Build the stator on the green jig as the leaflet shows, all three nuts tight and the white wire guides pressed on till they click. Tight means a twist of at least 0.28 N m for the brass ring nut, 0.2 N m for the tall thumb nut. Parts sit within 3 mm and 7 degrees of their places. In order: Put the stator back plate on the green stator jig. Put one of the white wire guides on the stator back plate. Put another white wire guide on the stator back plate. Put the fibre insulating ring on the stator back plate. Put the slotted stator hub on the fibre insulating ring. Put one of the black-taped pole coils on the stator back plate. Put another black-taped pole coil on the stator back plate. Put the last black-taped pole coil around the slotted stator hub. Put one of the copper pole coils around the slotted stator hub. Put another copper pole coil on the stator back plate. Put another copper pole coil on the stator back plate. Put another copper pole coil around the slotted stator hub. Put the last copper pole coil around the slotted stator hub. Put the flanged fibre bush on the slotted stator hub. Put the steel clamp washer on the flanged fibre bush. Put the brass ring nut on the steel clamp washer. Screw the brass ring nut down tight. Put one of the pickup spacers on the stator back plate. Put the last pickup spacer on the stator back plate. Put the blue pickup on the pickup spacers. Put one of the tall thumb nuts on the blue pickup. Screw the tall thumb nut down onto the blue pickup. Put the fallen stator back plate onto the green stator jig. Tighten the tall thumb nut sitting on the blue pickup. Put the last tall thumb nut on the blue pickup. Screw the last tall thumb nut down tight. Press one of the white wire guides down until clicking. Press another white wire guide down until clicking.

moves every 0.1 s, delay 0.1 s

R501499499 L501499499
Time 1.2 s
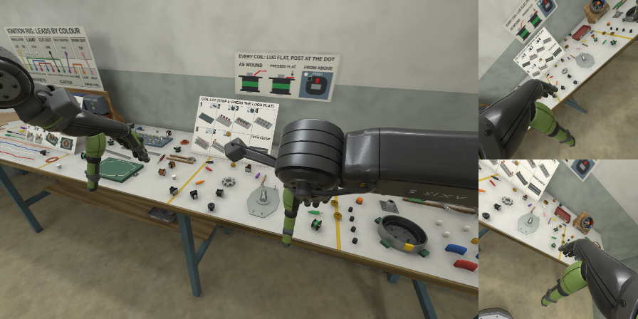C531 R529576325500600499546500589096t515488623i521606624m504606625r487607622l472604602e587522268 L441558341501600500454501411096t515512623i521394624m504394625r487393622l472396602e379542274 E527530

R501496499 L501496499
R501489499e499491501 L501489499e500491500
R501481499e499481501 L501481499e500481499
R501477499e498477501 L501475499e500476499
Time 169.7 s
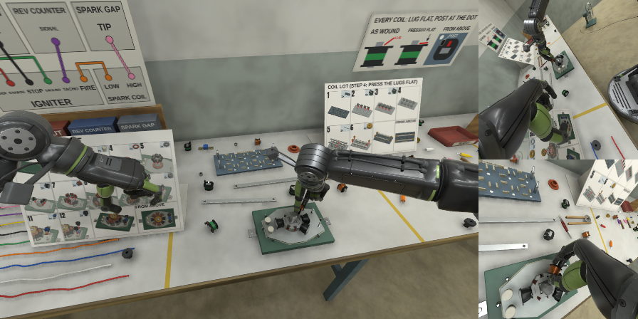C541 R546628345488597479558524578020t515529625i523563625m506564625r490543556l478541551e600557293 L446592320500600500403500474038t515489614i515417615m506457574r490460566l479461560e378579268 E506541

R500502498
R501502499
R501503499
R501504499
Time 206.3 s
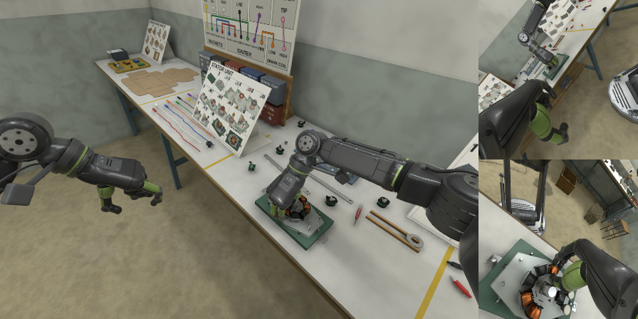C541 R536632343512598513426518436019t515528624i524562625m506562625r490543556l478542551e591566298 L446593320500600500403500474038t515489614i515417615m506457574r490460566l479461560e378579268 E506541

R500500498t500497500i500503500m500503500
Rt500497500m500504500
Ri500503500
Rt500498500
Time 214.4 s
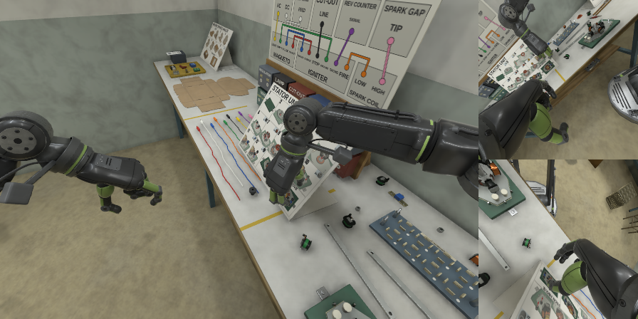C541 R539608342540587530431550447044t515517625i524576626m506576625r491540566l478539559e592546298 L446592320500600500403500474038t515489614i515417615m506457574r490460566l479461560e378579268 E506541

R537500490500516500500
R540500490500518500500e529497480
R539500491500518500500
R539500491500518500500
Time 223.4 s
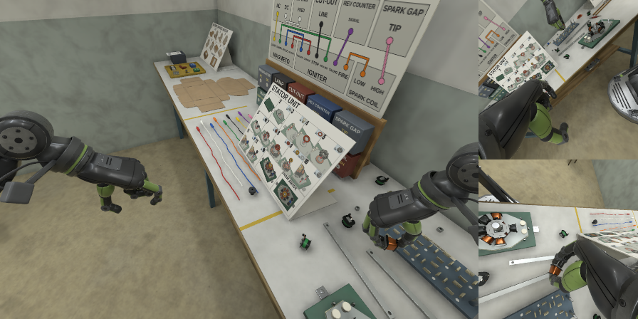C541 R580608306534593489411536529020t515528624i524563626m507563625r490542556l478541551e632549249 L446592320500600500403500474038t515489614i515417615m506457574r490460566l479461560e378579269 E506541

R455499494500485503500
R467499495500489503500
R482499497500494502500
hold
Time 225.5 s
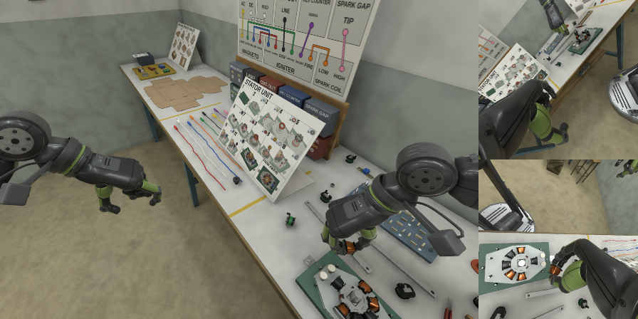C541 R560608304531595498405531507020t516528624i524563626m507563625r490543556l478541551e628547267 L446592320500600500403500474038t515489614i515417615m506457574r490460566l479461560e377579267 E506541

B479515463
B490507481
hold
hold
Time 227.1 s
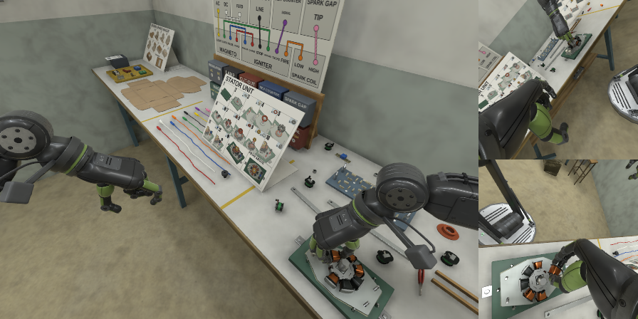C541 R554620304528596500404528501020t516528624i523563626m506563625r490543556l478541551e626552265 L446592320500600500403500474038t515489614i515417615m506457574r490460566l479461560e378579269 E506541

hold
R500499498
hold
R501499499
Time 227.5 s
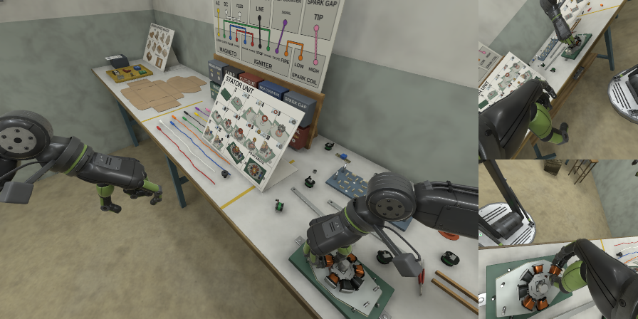C541 R553624303528596500404528501020t515528624i523563626m506563625r490543556l478541551e625554267 L446592320500600500403500474038t515489614i515417615m506457574r490460566l479461560e378579269 E506541

R501500498501501501500
R502502497502501501500
R502503497
R501505498
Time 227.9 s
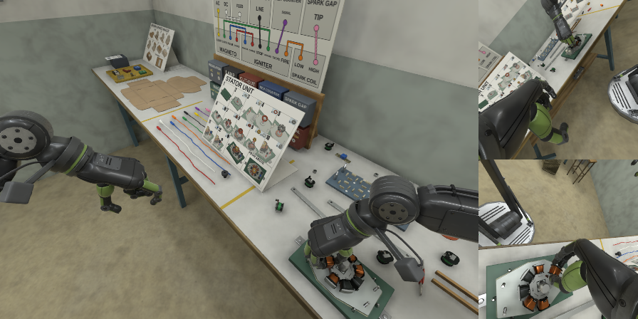C541 R553625303527596501404527502020t515528624i523563626m506563625r490543556l478541551e626555266 L446592320500600500403500474038t515489614i515417615m506457574r490460566l479461560e378579269 E506541

R500508499
R500510499
R501507499
R502503499
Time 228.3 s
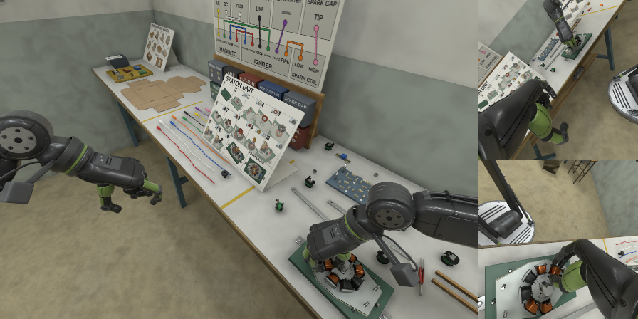C541 R553629303527596501404527502020t515528624i523563626m506563625r490543556l478541551e625556266 L446592320500600500403500474038t515489614i515417615m506457574r490460566l479461560e378579269 E506541

R502502499
R501502499
R501503499t501510498i499493497m500496499
R501504499e499497502
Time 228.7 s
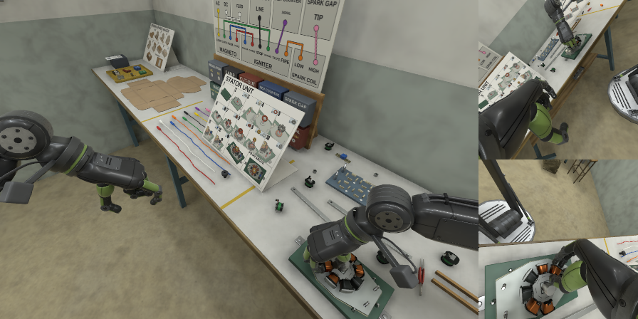C541 R554630303527596501404527502020t515528624i523563626m506563625r490543556l478541551e626557266 L446592320500600500403500474038t515489614i515417615m506457574r490460566l479461560e378579269 E506541

Re499497502
R500500500
hold
hold
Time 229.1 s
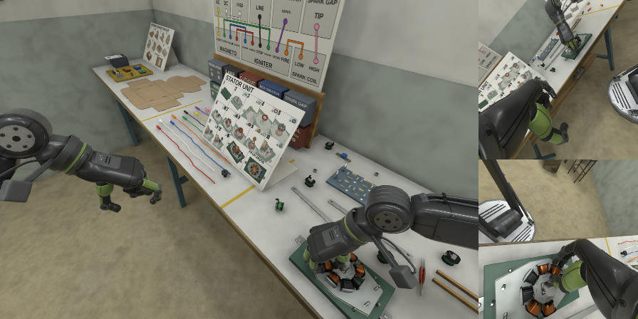C541 R554630303527596501404527502020t515528624i523563625m506563625r490543556l478541551e625556267 L446591320500600500403500474038t515489614i515417615m506457574r490460566l479461560e378579269 E506541

R501502499
R500504499
R500503499
Rt501507498i500495499m500497499
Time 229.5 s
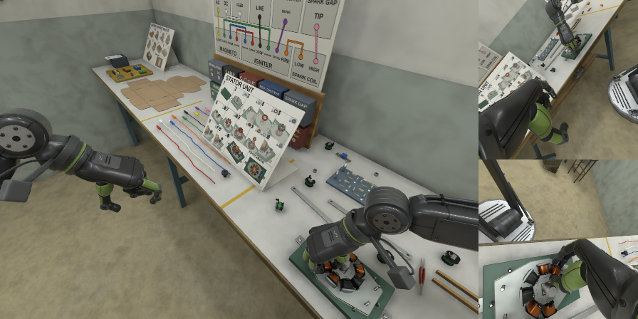C541 R554631303527596501404527502020t515528624i523563625m506563625r490543556l478541551e625556267 L446591320500600500403500474038t515489614i515417615m506457574r490460566l479461560e378579269 E506541

R500500499t500503500i500498500m500499500
R499500499t500499500i500501500m500501500
Rt500497500i499503500m500503500
R499500499t500497500i500504500m500504500
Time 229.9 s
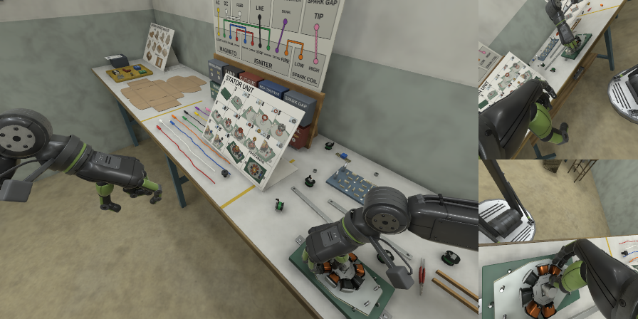C541 R553631303527596501404527502022t515527624i524564625m506564626r490543556l478541551e625556267 L446591320500600500403500474038t515489614i515417615m506457574r490460566l479461560e378579269 E506541

hold
R500499499i500501500m500501500
hold
Rt500499500
hold
Rt500498500 Lt500502502i500497504m500500504
Lt501509507i502489509m499498521
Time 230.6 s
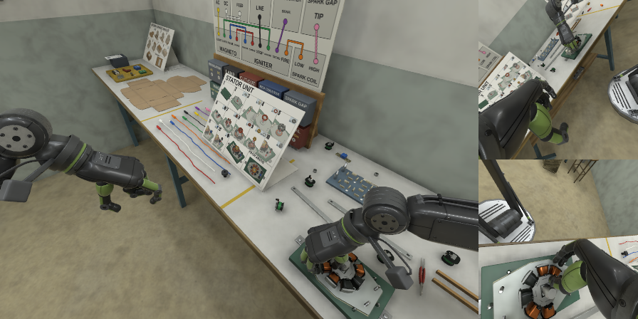C541 R553631303527596501404527502027t515525624i523567625m506568626r490543556l478541551e625556267 L446591320500600500403500474038t515489614i515417615m506457574r490460566l479461560e378579269 E506541

Lt501516509i506483509m499478542
Lt495518505i506484504m500445543
Lt499513502i506493502m501448526
Lt502505500i503497500m501465507
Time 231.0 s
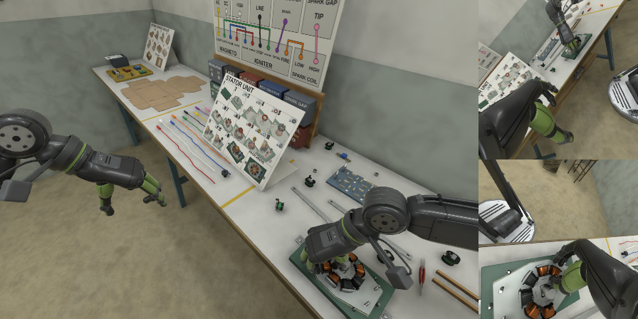C541 R553631303527596501404527502028t515524624i523567625m506568626r490543556l478541551e625556267 L446591320500600500403500474085t513508623i521397625m505419624r490460566l479461560e378579269 E506541

Lt502502500i502498500m501484500
hold
hold
R501494499
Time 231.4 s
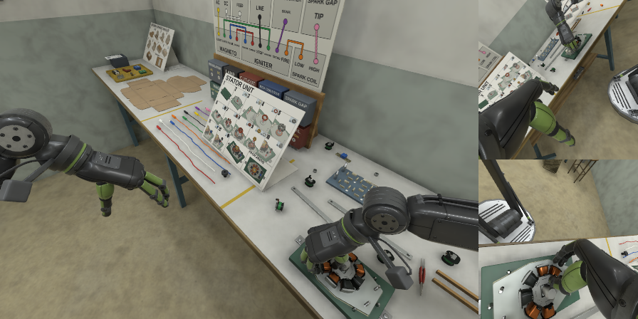C541 R553631303527596501404527502028t515524624i523567625m506568626r490543556l478541551e625556267 L446591320500600500403500474096t515512623i524394624m506394626r490460566l479461560e378579269 E506541

R500488499
R500480499t500501500i500501500m500501500r500499502l500499501
R501473499500501501500r500498503l500499503
R502466499500504502500r500497504l501498506
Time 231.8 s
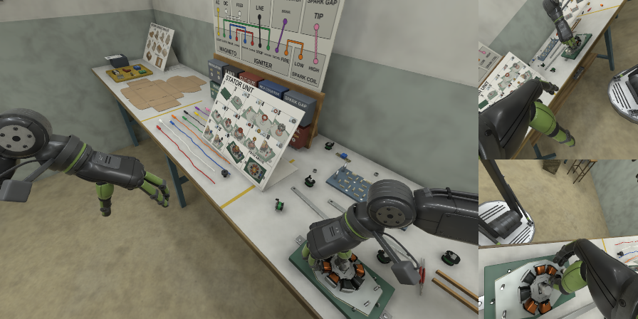C541 R553625303527596501404527502029t515524624i523567625m506568626r490542557l478541551e625555267 L446591320500600500403500474096t515512623i524394624m506394626r490460566l479461560e378579269 E506541

R505463499500508504500i500501500r500499506
R510464501500511507500
R516466503500512508500r500500504l500500502
R520469504501513508500l500500502e511494470
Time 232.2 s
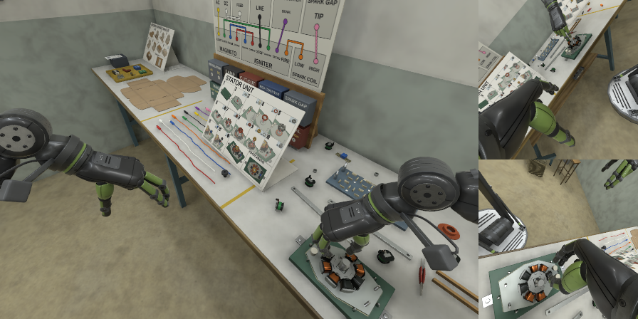C541 R556609303519598499403519515029t515524624i523568625m506569626r490541563l479539557e629550259 L446591320500600500403500474096t515512623i524394624m506394626r490460566l479461560e378579269 E506541

R522471504501514508500r500500502e510495468
R524472504502514508500l501500502e508498468
R524474504502513508500e506501470
R520477504502511507500
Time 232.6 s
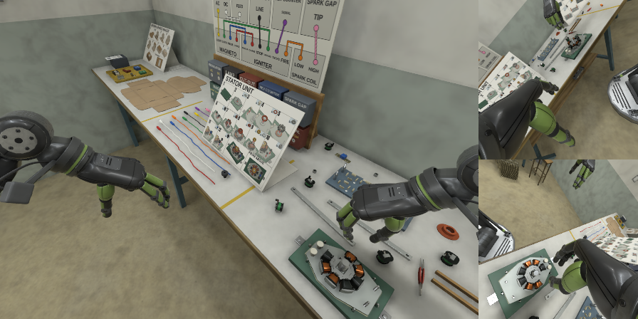C541 R565598306506600498407506536029t515524624i523568625m506569626r490540566l479539559e633550245 L446592320500600500403500474096t515512623i524394624m507394626r490460566l479461560e378579269 E506541

R515483502502508505500
R508490501501505502500
hold
R500499500500500500500
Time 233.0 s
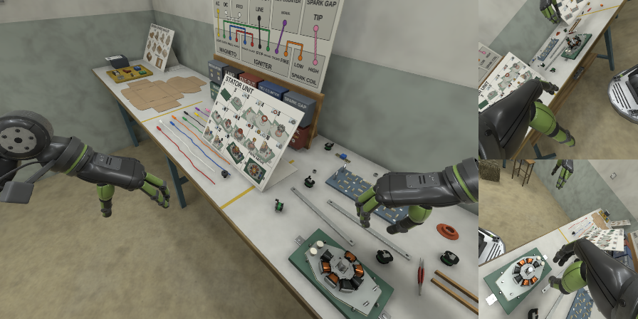C541 R570592307500600500411500546029t515524624i523568625m506569626r490541566l479539560e635550237 L446592320500600500403500474096t515512623i524394624m507394626r490460566l479461560e378579269 E506541

hold
hold
hold
B498497495
B495492486
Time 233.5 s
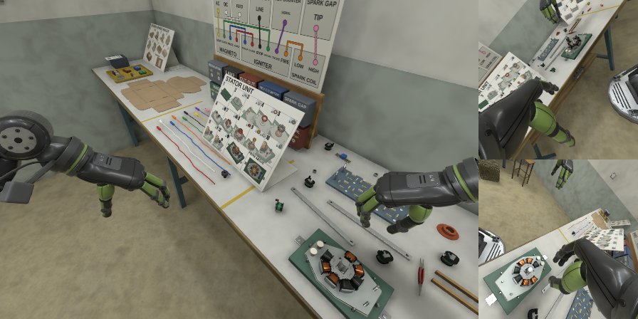C541 R570592307500600500411500545029t515524624i523568625m506569626r490541566l479539560e635550237 L446592320500600500403500474096t515512623i524394624m507394626r490460566l479461560e378579269 E506541

B491487475
B487482465
B483477456
B480472448
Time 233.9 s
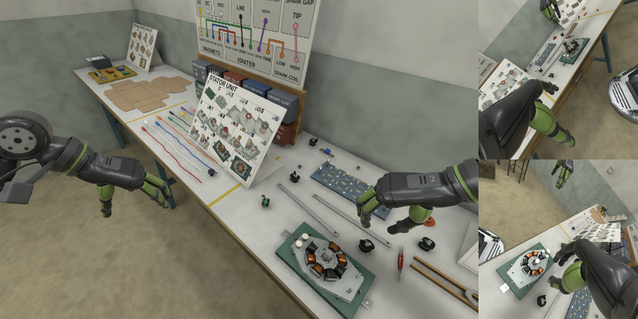C541 R571592307500600500411500545029t515524624i523568625m506569626r490541566l479539560e636550235 L447592320500600500403500474096t515512623i524394624m506394626r490460566l479461560e378579268 E506541

B477468440
B475466435
B473464429
B471462425
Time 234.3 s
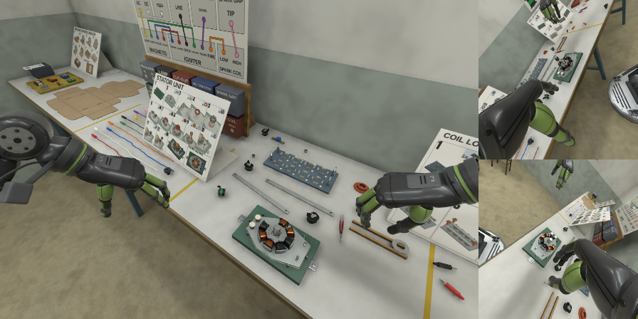C541 R570592307500600500411500545029t515524624i523568625m506569626r490541566l479539560e635550236 L446592320500600500403500474096t515512623i524394624m507394626r490460566l479461560e378579268 E506541

B470460422
B470460422
B469460422
B470461424
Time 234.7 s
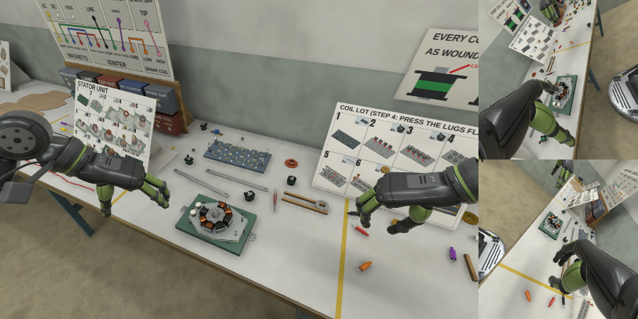C541 R570592307500600500411500545029t515524624i523568625m506569626r490541566l479539560e634550236 L446592320500600500403500474096t515512623i524394624m506394626r490460566l479461560e377579268 E506541

B472463427
B474465431
B476467436
B478471444
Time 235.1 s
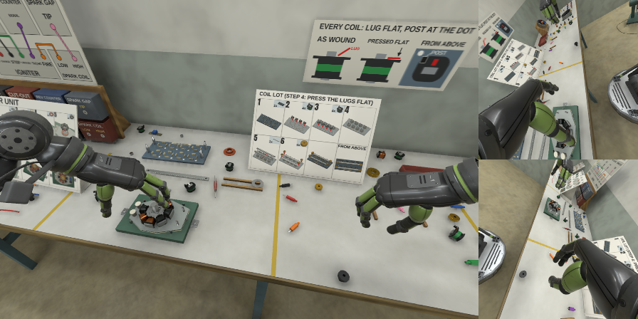C541 R570592307500600500411500545029t515524624i523568625m506569626r490541566l479539560e634550237 L446592320500600500403500474096t515512623i524394624m507394626r490460566l479461560e377579269 E506541

B481474451
B485479460
B489483468
B492489478
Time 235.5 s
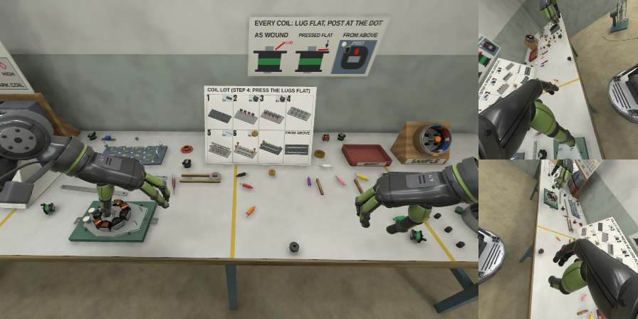C541 R570592307500600500411499545029t515524624i523568625m506569626r490541566l479539560e634550237 L446592320500600500403500474096t515512623i524394624m507394626r490460566l479461560e377579269 E506541

B496494489
B501498495
B506497491
B513494481
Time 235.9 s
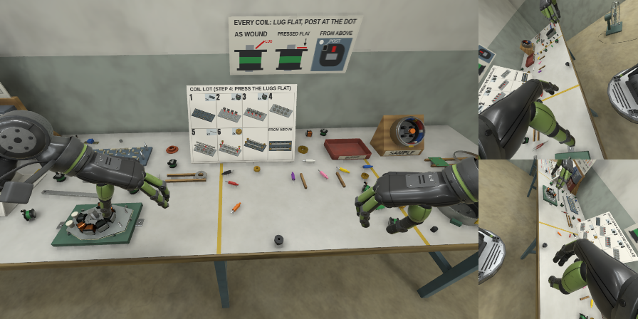C541 R570592307500600501411500545029t515524624i523568625m506569626r490541566l479539560e634550238 L446592320500600500403500474096t515512623i524394624m507394626r490460566l479461560e377579269 E506541

B519490470
B525486461
B531482452
B536480444
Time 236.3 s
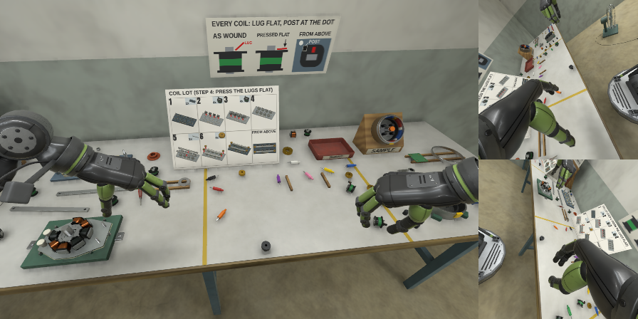C541 R571592307500600500411500545029t515524624i523568625m506569626r490541566l479539560e636550237 L447592320500600500403500474096t515512623i524394624m507394626r490460566l479461560e379579270 E506541

B540477437
B543475432
B545473427
B547472424
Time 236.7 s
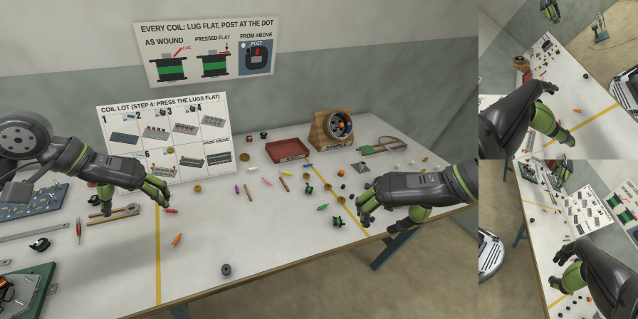C541 R570592307500600500411500545029t515524624i523568625m506569626r490541566l479539560e635550237 L446592320500600500403500474096t515512623i524394624m507394626r490460566l479461560e378579269 E506541

B549471421
B549471422
B549471422
B547472424
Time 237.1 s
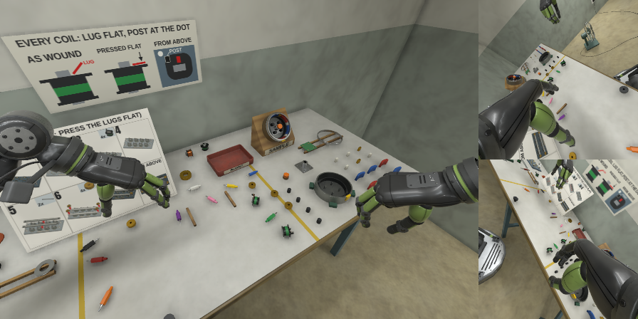C541 R570592307500600500411500545029t515524624i523568625m506569626r490541566l479539560e635550236 L446592320500600500403500474096t515512623i524394624m507394626r490460566l479461560e378579268 E506541

B544473429
B542475433
B538478440
B534481447
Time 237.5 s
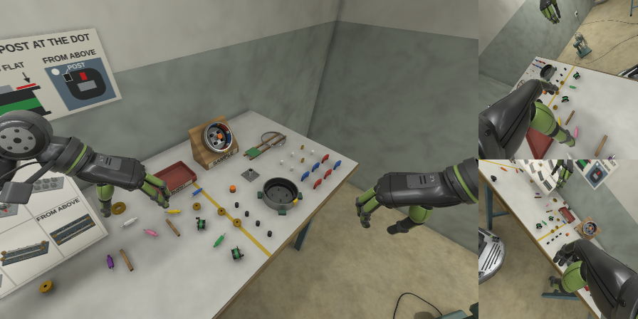C541 R570592307500600500411500545029t515524624i523568625m506569626r490541566l479539560e635550236 L446592320500600500403500474096t515512623i524394624m507394626r490460566l479461560e377579268 E506541

B528484455
B523488464
B517491473
B510495483
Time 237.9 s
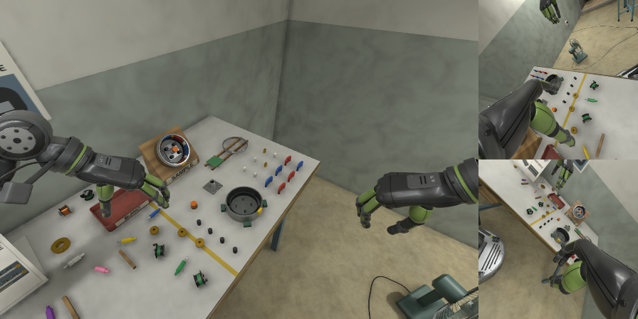C541 R570592306500600500411500545029t515524624i523568625m506569626r490541566l479539560e634550235 L446592320500600500403500474096t515512623i524394624m507394626r490460566l479461560e377579268 E506541

B504498494
hold
hold
hold
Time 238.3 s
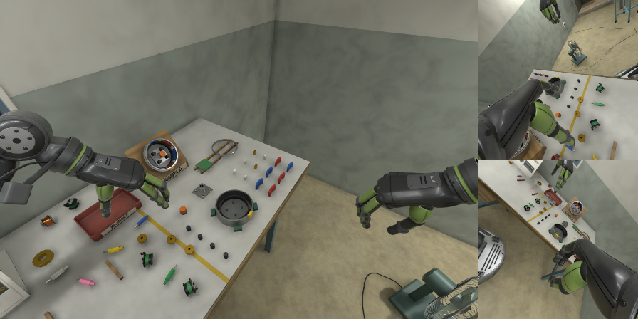C541 R570592307500600500411500545029t515524624i523568625m506569626r490541566l479539560e634550236 L446592320500600500403500474096t515512623i524394624m507394626r490460566l479461560e377579268 E506541

hold
hold
hold
hold
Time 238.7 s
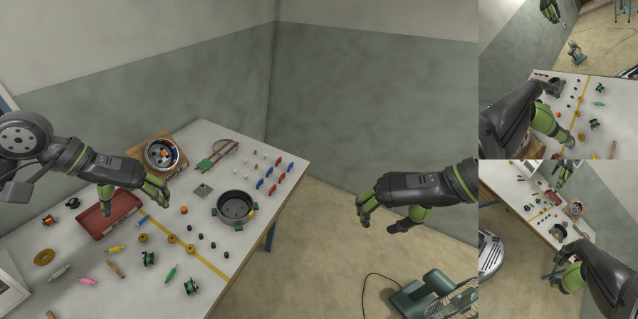C541 R570592307500600500411500545029t515524624i523568625m506569626r490541566l479539560e635550237 L446592320500600500403500474096t515512623i524394624m507394626r490460566l479461560e378579269 E506541

hold
L488502502500498502500t500489501i500516501m500511499
L475505505499495504500
L464508507498493505500t500486501i500512500m500512500
